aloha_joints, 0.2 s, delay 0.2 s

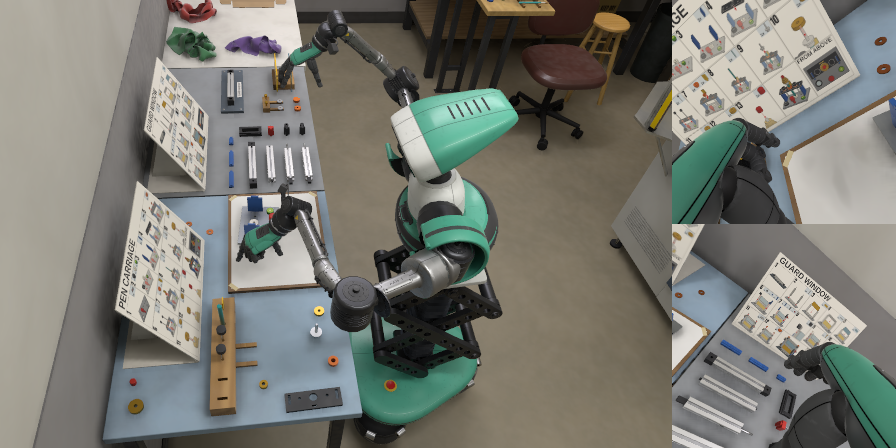R joints 124 93 -68 105 -87 97 -168, 404 -459 329, 0 1 -100, 100 0 0, 96, tips 15 -12 123, 21 106 124, 4 106 125, -13 107 122, -28 104 102. L joints 106 35 -94 110 58 -83 87, 537 49 95, -1 -3 -100, -99 -15 1, 72, tips 15 12 123, 15 -106 124, 6 -44 74, -10 -40 66, -21 -39 59. Torso joints 199. Base. Camera 469 1029 1286, -10 -67 -73, -100 8 6
[1.846, 0.605, -1.642, 1.913, 1.008, -1.443, 1.516, 0.75, 0.015, 0.012, 0.123, 0.015, -0.106, 0.124, 0.006, -0.044, 0.074, -0.010, -0.040, 0.066, -0.021, -0.039, 0.059, 2.158, 1.629, -1.195, 1.833, -1.515, 1.701, -2.927, 1.00, 0.015, -0.012, 0.123, 0.021, 0.106, 0.124, 0.004, 0.106, 0.125, -0.013, 0.107, 0.122, -0.028, 0.104, 0.102, 0.199, 0.000, 0.000, 0.000]

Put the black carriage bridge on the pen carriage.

[1.847, 0.606, -1.642, 1.915, 1.008, -1.444, 1.517, 0.74, 0.015, 0.012, 0.123, 0.015, -0.105, 0.124, 0.006, -0.044, 0.074, -0.010, -0.040, 0.066, -0.021, -0.039, 0.059, 2.158, 1.630, -1.195, 1.835, -1.515, 1.702, -2.927, 1.00, 0.015, -0.012, 0.123, 0.021, 0.106, 0.124, 0.004, 0.106, 0.125, -0.013, 0.107, 0.122, -0.028, 0.104, 0.102, 0.199, -0.015, -0.015, 0.232]
